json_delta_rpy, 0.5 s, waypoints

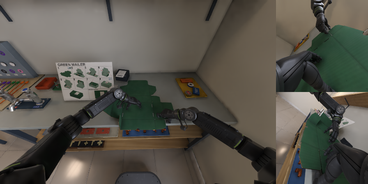R 449 -171 5, 9 17 -98, 46 87 19, 33, tips 13 8 92, 12 71 92, 5 36 63, -8 34 55, -18 33 50. L 542 30 12, 2 -3 -100, -17 99 -4, 81, tips 13 12 102, 18 -89 104, 3 -90 105, -10 -90 102, -23 -87 86. Base. Head 0 45. Camera 129 0 594, 71 0 -70, 0 -100 0

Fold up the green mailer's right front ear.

{"right": {"position": {"x": 0.6, "y": 13.4, "z": 3.8}, "rotation": {"roll": 0.0, "pitch": 0.1, "yaw": 0.0}, "thumb": {"thumb_x": -0.1, "thumb_y": -0.2, "thumb_z": 0.3}, "index": {"index_x": 0.4, "index_y": -0.4, "index_z": -0.5}, "middle": {"middle_x": 0.0, "middle_y": 0.0, "middle_z": 0.1}, "ring": {"ring_x": 0.0, "ring_y": 0.0, "ring_z": 0.1}, "little": {"little_x": 0.2, "little_y": -0.1, "little_z": -0.1}}, "left": {"position": {"x": -0.6, "y": -0.4, "z": -12.6}, "rotation": {"roll": 0.1, "pitch": 0.5, "yaw": 0.0}, "thumb": {"thumb_x": -1.0, "thumb_y": -6.3, "thumb_z": 1.1}, "index": {"index_x": 0.1, "index_y": 0.1, "index_z": 0.0}, "middle": {"middle_x": -1.1, "middle_y": -4.1, "middle_z": 0.2}, "ring": {"ring_x": 0.2, "ring_y": -0.5, "ring_z": -0.4}, "little": {"little_x": -0.2, "little_y": -0.5, "little_z": -0.4}}, "base": {"forward": 0.0, "left": -0.1, "turn_left": 0.0}}
